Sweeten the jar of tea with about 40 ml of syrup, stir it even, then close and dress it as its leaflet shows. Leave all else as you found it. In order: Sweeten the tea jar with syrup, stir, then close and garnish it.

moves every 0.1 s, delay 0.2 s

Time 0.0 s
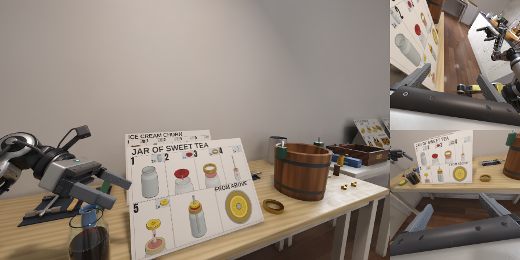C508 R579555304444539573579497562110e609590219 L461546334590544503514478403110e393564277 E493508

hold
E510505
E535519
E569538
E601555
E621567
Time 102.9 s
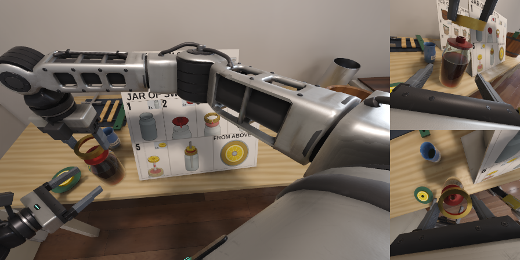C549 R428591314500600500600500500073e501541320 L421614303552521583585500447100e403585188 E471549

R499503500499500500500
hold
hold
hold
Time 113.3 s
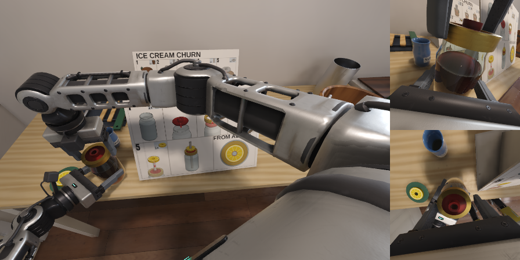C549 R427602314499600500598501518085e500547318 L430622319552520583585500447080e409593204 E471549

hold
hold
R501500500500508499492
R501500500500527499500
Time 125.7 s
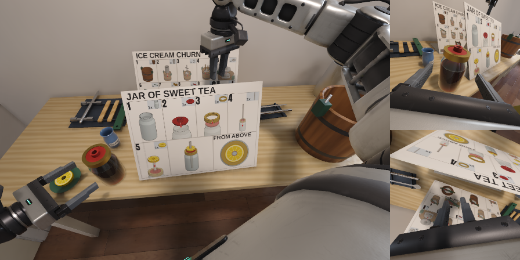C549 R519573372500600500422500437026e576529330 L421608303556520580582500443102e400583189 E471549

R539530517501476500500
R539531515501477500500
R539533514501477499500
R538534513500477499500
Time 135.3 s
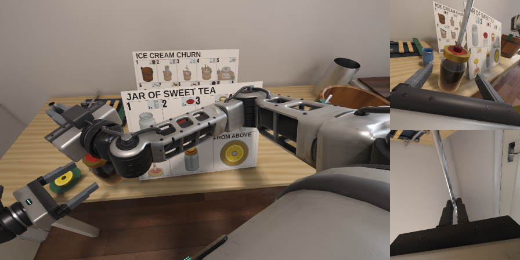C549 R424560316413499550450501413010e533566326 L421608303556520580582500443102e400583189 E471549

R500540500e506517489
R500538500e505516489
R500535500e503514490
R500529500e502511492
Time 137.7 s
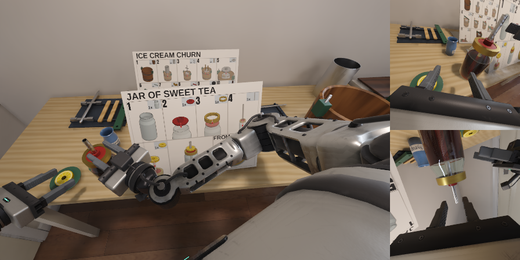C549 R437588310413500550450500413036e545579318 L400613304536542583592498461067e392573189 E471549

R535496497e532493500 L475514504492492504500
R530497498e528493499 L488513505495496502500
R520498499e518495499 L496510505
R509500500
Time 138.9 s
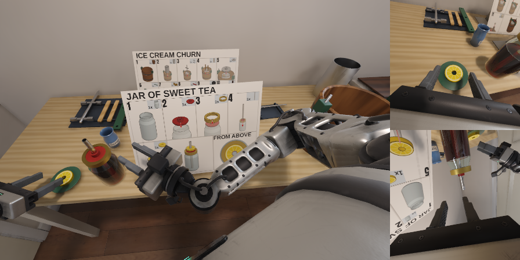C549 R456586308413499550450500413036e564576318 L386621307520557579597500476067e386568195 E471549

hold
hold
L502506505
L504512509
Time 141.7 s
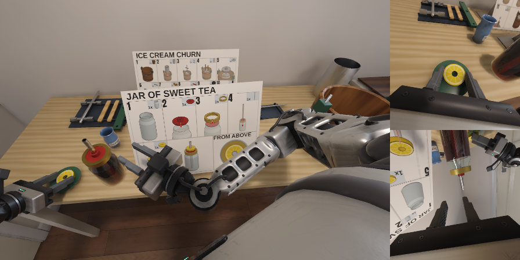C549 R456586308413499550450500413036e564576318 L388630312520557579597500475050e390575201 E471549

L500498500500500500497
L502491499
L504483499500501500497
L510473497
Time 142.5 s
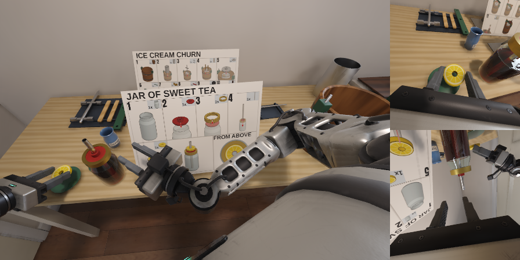C549 R456586308413499550450500413036e564576318 L394617310522557579596500473049e386568198 E471549

L530457492500503500497
L529457492500503499500
L530457492500503499500
L530458493500503500500
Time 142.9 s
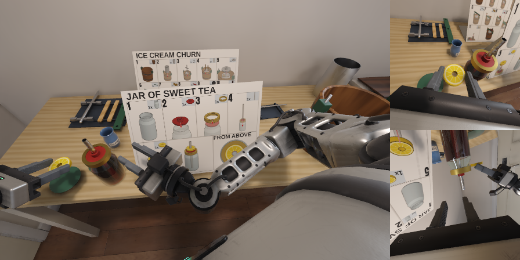C549 R456586308413499550450500413036e564576318 L406599307525558578595501469049e382560193 E471549

L529460493500503500500
L525468496500503499500
L520477499
L514489502
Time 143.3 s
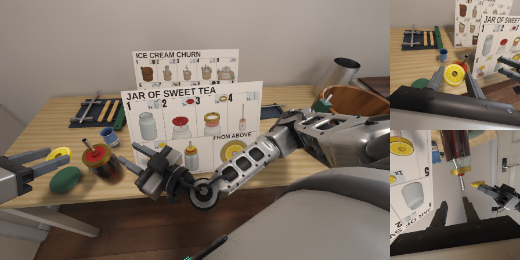C549 R456586308413499550450500413036e564576318 L418581304528558577594500466049e381556193 E471549

L508498503500501500500
L504502503
hold
hold
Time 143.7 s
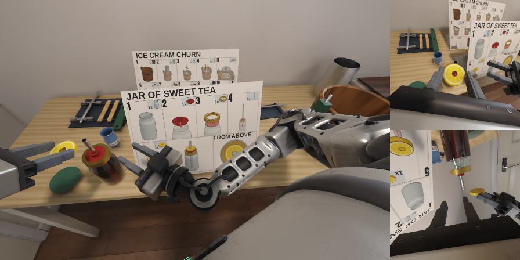C549 R456586308413499550450500413036e564576318 L423578304529558576593500464049e380557196 E471549

L500501500
hold
hold
hold
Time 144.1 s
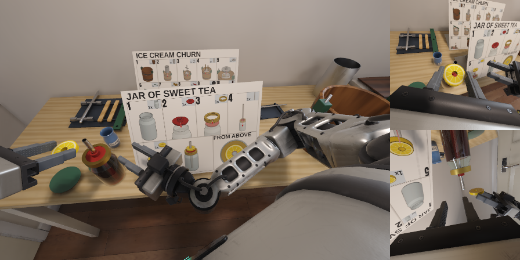C549 R456586308413499550450500413036e564576318 L424578305529558576593500464049e381557196 E471549

L502500506
L505500512
L507500518
L507501520
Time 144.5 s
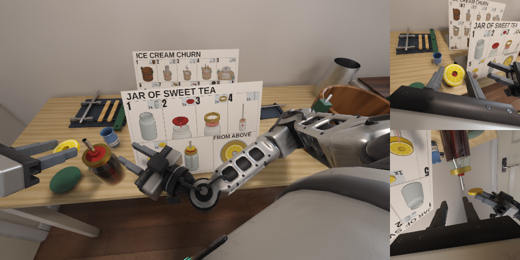C549 R456586308413499550450500413036e564576318 L424578306529557576593500464049e381558198 E471549

L506502517
L505505513
L503506507
L501507503
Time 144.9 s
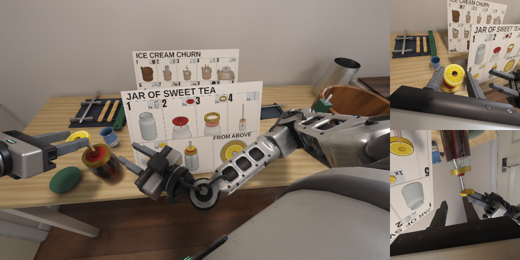C549 R456587308413499550450500413036e564576318 L427579313530558576593500464049e383564207 E471549

L500507501
L500506500
hold
hold
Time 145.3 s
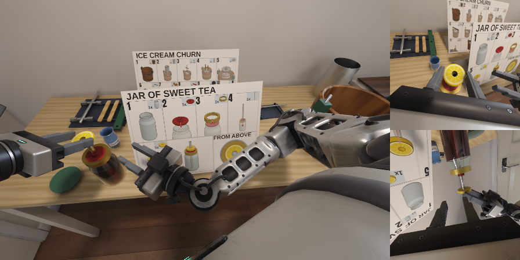C549 R456586308413499550450500413036e564576318 L428581315529558576593500464049e384566208 E471549

hold
L500506500
L500513500
L500518500
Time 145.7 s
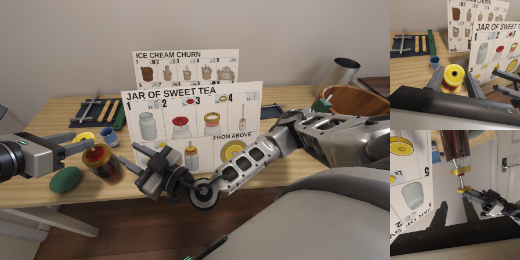C549 R456586308413499550450500413036e564576318 L428582315529557576593500464049e384566208 E471549

L500519500
L500518501
L500515501
L500511500
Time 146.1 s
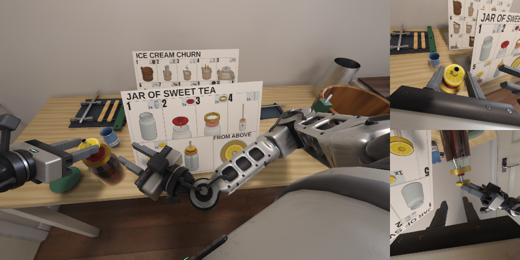C549 R456586308413499550450500413036e564576318 L428590315529558576593500464049e385568207 E471549

L500508499
hold
L500501500
hold
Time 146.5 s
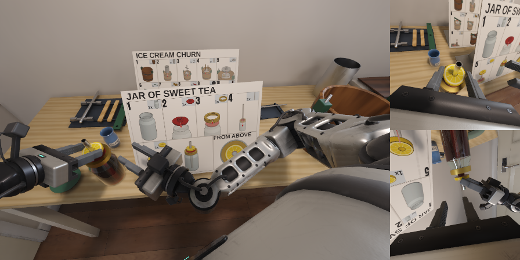C549 R456586308413499550450500413036e564576318 L428594315529557576593500464049e386570206 E471549

hold
hold
hold
hold
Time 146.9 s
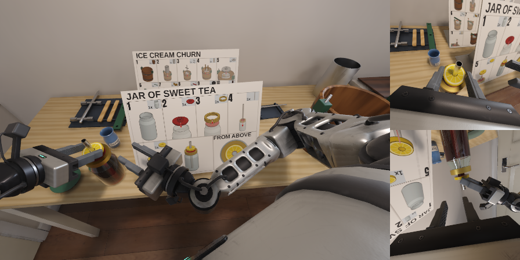C549 R456586308413499550450500413036e564576318 L428594315529558576593500464049e386570206 E471549

hold
hold
hold
hold
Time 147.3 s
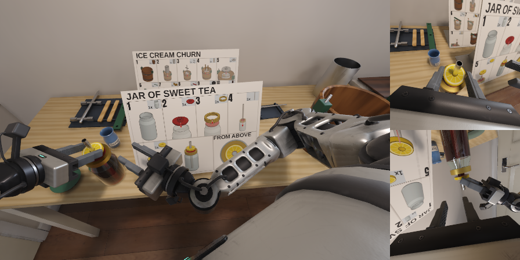C549 R456586308413499550450500413036e564576318 L428594315529558576593500464049e386570206 E471549

hold
hold
hold
hold
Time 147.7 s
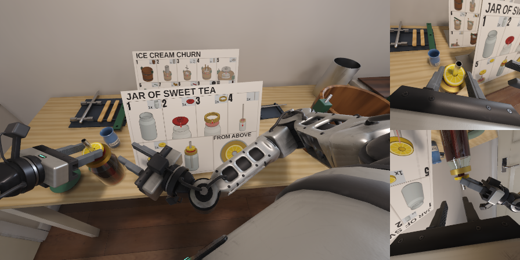C549 R456586308413499550450500413036e564576318 L428594315529557576593500464049e386570206 E471549

hold
hold
hold
hold
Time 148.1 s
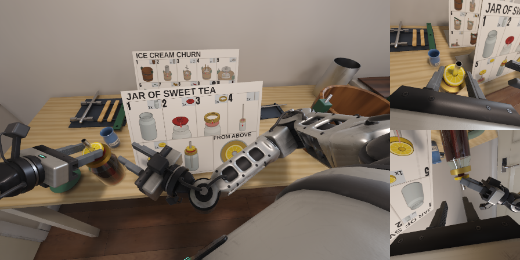C549 R456586308413499550450500413036e564576318 L428594315529558576593500464049e386570206 E471549

hold
hold
hold
hold
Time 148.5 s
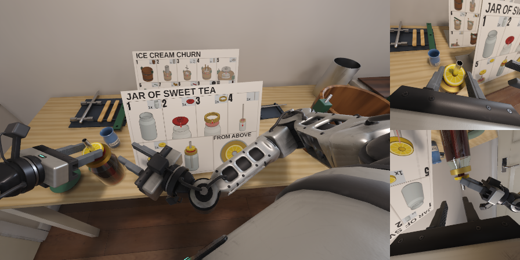C549 R456586308413499550450500413036e564576318 L428594315529558576593500464049e386570206 E471549

L500500500500500500518
hold
hold
hold
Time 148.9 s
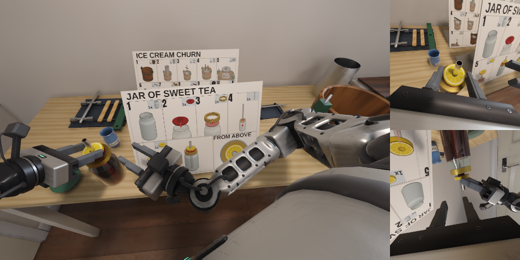C549 R456586308413499550450500413036e564576318 L428594315529558576593500464066e386570206 E471549

L499497497
L497492492
L494486486
L493481481
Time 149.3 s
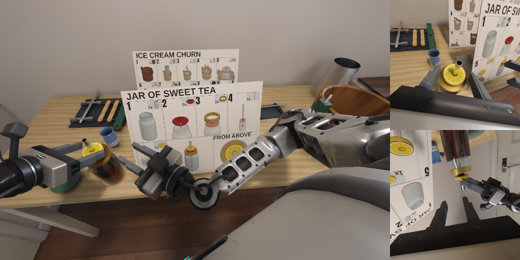C549 R456587308413499550450500413036e564576318 L427593314529558576593500464067e386570205 E471549

L491479479
L488478479
L483479479
L478481479
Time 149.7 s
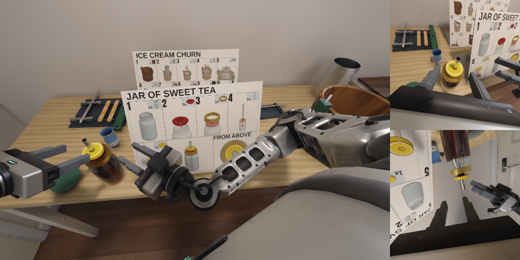C549 R456586308413499550450500413036e564576318 L424585306529558576593500464067e383563198 E471549

L477484481
L479488485
L485492490
hold
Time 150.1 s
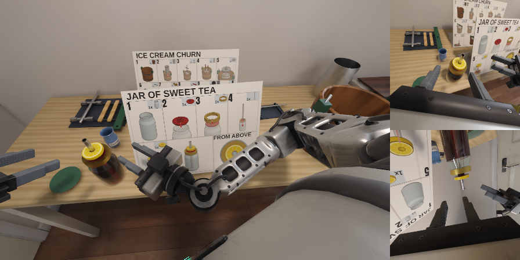C549 R456586308413499550450500413036e564576318 L415577298529558576593500464067e380549187 E471549

L498499499
hold
hold
hold
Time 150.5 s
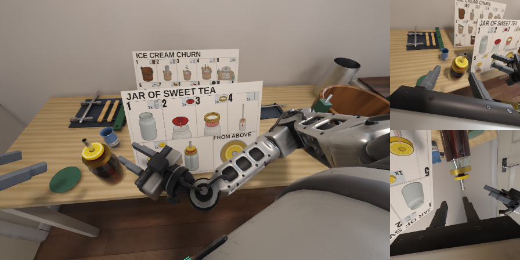C549 R456587308413499550450500413036e564576318 L412576296530558576593500464067e380544184 E471549

hold
hold
hold
hold
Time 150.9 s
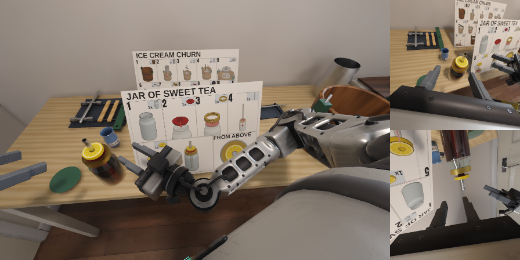C549 R456587308413499550450500413036e564576318 L412576296529558576593500464067e380543183 E471549

hold
hold
hold
hold
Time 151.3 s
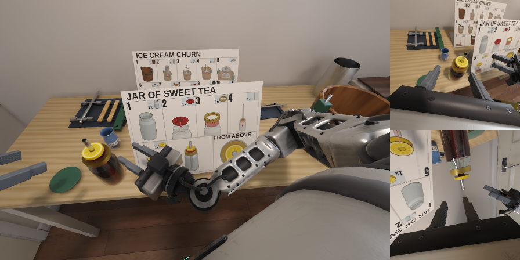C549 R456586308413499550450500413036e564576318 L412576296529558576593500464067e380543183 E471549

hold
hold
hold
hold
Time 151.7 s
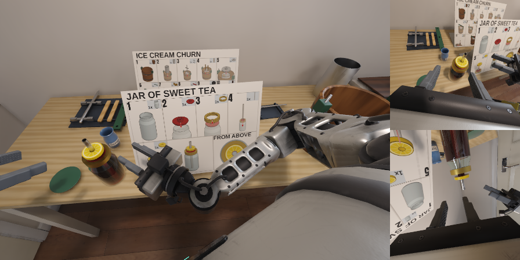C549 R456586308413499550450500413036e564576318 L412576296529558576593500464067e380543183 E471549

done
